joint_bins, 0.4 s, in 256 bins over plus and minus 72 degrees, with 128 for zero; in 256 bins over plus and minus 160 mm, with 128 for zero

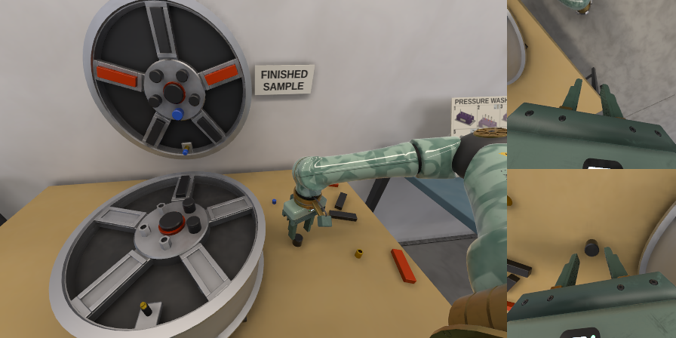R joints 114 72 -120 117 109 -84 73, 430 -357 58, 0 0 -100, 6 100 0, 47. L joints 154 85 -120 117 156 -137 101, 385 423 269, -1 0 -100, -28 96 0, 35. Torso joints 236. Base. Head -32 34. Camera 186 -46 529, 71 -44 -56, -52 -85 0

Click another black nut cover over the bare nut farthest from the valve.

124 127 128 126 124 133 127 109 128 128 128 128 128 128 128 81 128 128 128 128 128 128
